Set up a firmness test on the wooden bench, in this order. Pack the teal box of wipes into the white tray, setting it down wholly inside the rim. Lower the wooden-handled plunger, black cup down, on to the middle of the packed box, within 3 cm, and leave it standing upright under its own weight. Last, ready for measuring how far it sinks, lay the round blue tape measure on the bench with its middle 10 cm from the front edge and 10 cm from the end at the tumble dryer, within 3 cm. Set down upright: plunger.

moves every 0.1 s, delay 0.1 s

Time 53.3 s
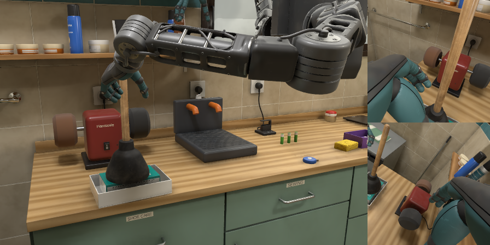C514 R511471574500600500406500466096t515488623i521606624m504606625r487607622e594431651 L467529461526577558591501458065t515493624i521413626m504414625r487413621e563505399

L519534487484507508500e518496489
L520536486484507509500
L523540485484507509500
L524541485484507509500
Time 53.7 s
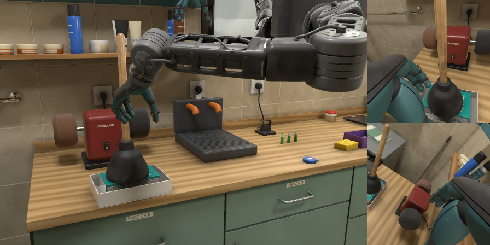C514 R511472574500600500406500466096t515488623i521606624m504606625r487607622e594432651 L474543455520591535586501449065t515493624i521413626m504414625r487413621e570504395

L525544484485507510500
L525545484485507510500
L526545484486506510500
L522538486489505508500
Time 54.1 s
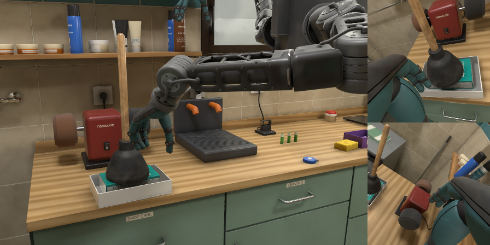C514 R511471574500600500406500466096t515488623i521606624m504606625r487607622e594432651 L484562447509599512581500441065t515493624i521413626m504414625r487413621e581504391

L517529489492504506500
L508515494
L503505499499501501500
hold
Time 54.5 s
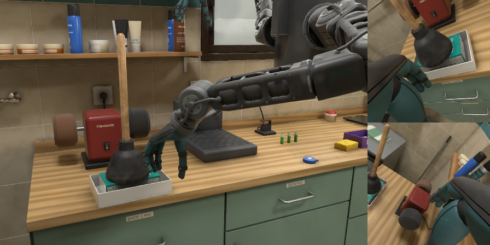C514 R511471574500600500406500466096t515488623i521606624m504606625r487607622e594432651 L491574442500600500577500437065t515493624i521413626m504414625r487413621e588503389

L500500500500500500500
hold
Lt500503500i499497500m500506498r500501500
Lt500509500i498490500m500525488r500519495
Lt500515500i496488500m501537470r501538479
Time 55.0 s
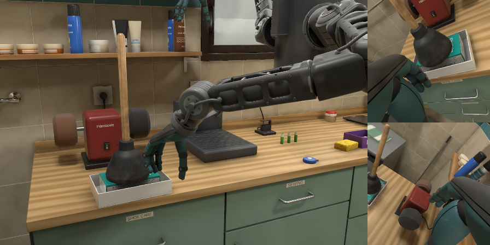C514 R511471574500600500406500466096t515488623i521606624m504606625r487607622e594431651 L491575442500600500577500436065t515494624i521412626m504415625r487413621e588503389

Lt500515499i495489499m502533458r503542455
Lt500510498i497491498m502517468r503525453
Lm501505484
Lm500502493
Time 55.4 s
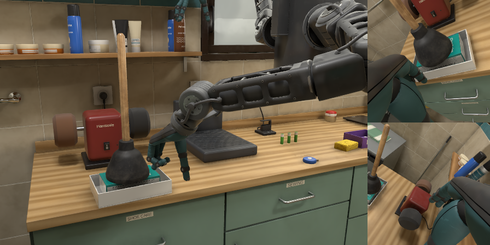C514 R511471574500600500406500466096t515488623i521606624m504606625r487607622e594431651 L491574442500600500577500437068t515509624i516398625m506454587r489458587e588503389

Lm500500495r500500497
Lm500500496
Lr500500499
B496499499
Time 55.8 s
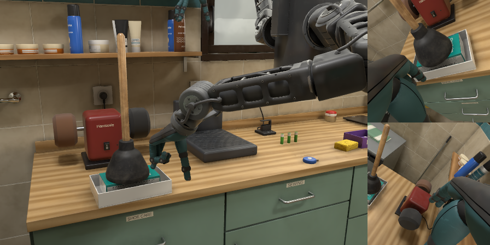C514 R511471574500600500406500466096t515488623i521606624m504606625r487607622e594431651 L491574442500600500577500437071t515512623i516395624m506457575r490460567e588503389

B490497497
B483495496
B476493494
B470492492
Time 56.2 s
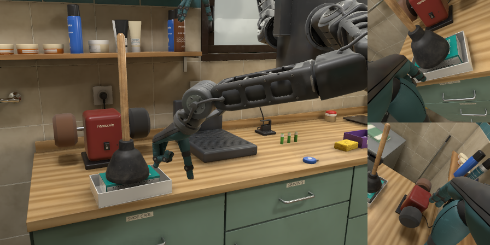C514 R515471576500600500406500467096t515488623i521606624m504606625r487607622e598431653 L493574445500600500577500436071t515512623i516395624m506457574r490460566e590503391

B464490490
B458487489
B452485488
B448483486
